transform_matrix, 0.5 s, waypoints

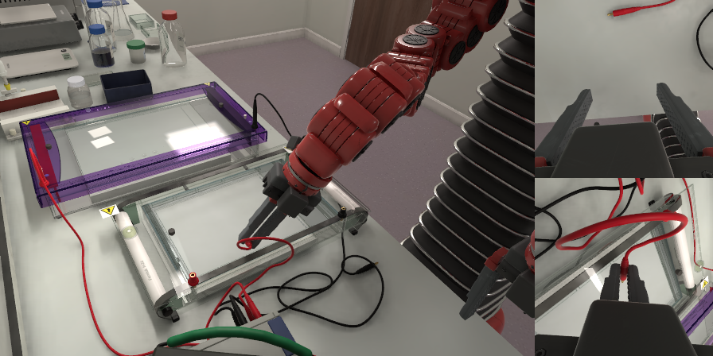R 785 23 97, 48 -19 -85, 71 -48 51, 9. L 622 350 148, 0 0 -100, 0 -100 0, 80. Camera 1010 407 589, -43 -65 -63, -86 52 5
right matrix: 0.507 0.714 0.484 0.785 0.857 -0.477 -0.195 0.023 0.092 0.513 -0.853 0.097; gripper: 0.009
left matrix: 1.000 0.000 -0.002 0.622 0.000 -1.000 -0.001 0.350 -0.002 0.001 -1.000 0.148; gripper: 0.080

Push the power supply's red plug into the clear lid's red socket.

right matrix: 0.594 0.233 0.770 0.859 0.330 -0.944 0.031 0.036 0.734 0.236 -0.637 0.128; gripper: 0.000
left matrix: 1.000 0.000 -0.001 0.622 0.000 -1.000 0.000 0.349 -0.001 0.000 -1.000 0.148
